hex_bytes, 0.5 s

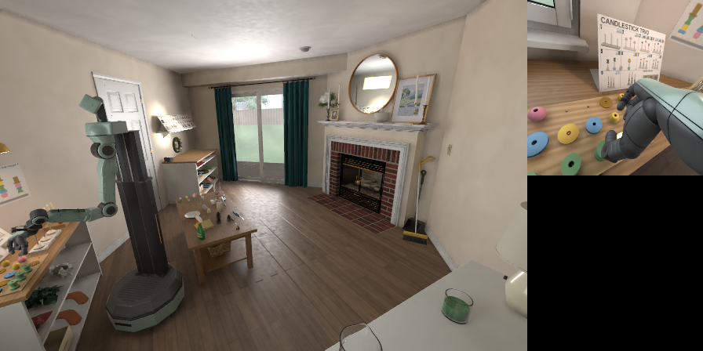R -1440 735 1072, -10 95 -30, -96 -1 29, 31, tips 22 22 130, 21 91 132, 8 53 89, -13 49 80. Base. Camera 853, -1 29 96, 100 4 0

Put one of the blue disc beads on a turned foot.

C8057FAD183380D7ACBA1800800800800800800800800800800800800800800800
